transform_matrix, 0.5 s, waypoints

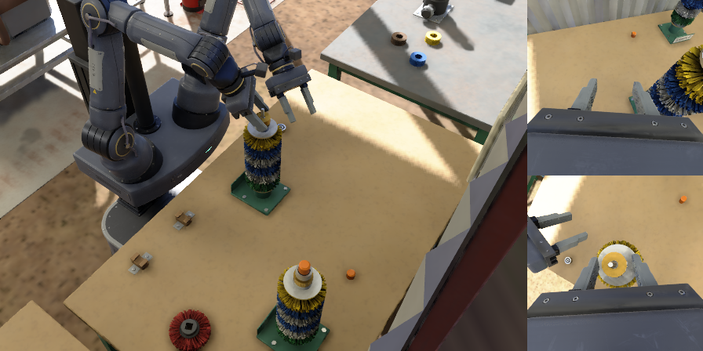R 439 -2 1031, 39 35 -86, 53 -84 -10, 52. L 469 140 949, 72 -31 -62, -39 -92 0, 55. Base. Camera 971 -731 1894, -37 52 -77, 81 59 0
right matrix: 0.757 0.527 0.386 0.439 0.411 -0.844 0.346 -0.002 0.508 -0.103 -0.855 1.031; gripper: 0.052
left matrix: 0.575 -0.393 0.718 0.469 -0.244 -0.920 -0.308 0.140 0.781 0.002 -0.624 0.949; gripper: 0.055
base: 0.000 0.000 0.000

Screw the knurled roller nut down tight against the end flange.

right matrix: 0.982 0.183 0.044 0.438 0.182 -0.983 0.031 0.000 0.049 -0.022 -0.999 1.029
left matrix: 0.575 -0.393 0.718 0.469 -0.244 -0.919 -0.308 0.140 0.781 0.002 -0.624 0.949
